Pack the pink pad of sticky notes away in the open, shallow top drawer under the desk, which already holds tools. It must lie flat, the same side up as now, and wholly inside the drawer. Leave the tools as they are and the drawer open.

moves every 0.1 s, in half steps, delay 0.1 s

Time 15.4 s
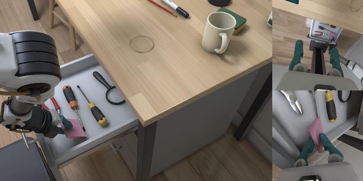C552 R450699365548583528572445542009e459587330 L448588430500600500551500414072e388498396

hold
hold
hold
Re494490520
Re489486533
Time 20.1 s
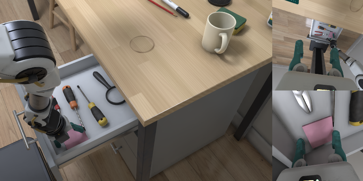C552 R450711364524596515583472548072e455586337 L448588430500600500551500414072e388498396

R504438500
R507420500
R508410495
R509410489
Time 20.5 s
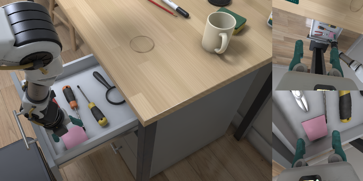C552 R451697364524596515583472548072e461572337 L448588430500600500551500414072e388498396

R511410486
R511418486
R507432488
R505450492
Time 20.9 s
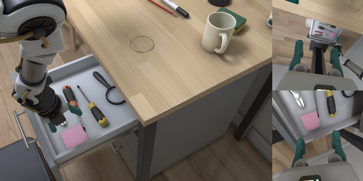C552 R453679362524596515583472548072e465555334 L448588430500600500551500414072e388498396

R502472497
hold
hold
hold
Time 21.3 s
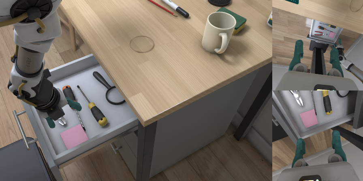C552 R454674361524596515583472548072e465552333 L448588430500600500551500414072e388498396

hold
hold
hold
hold
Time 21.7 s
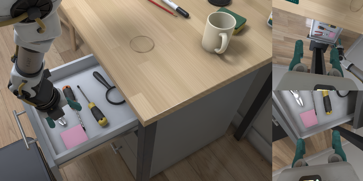C552 R454674361524596515583472548072e465552333 L448588430500600500551500414072e388498396

hold
hold
hold
hold
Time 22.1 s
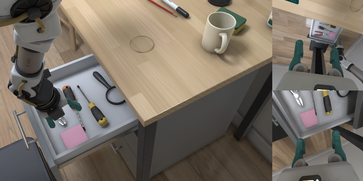C552 R454674361524596515583472548072e465552333 L448588430500600500551500414072e388498396

done
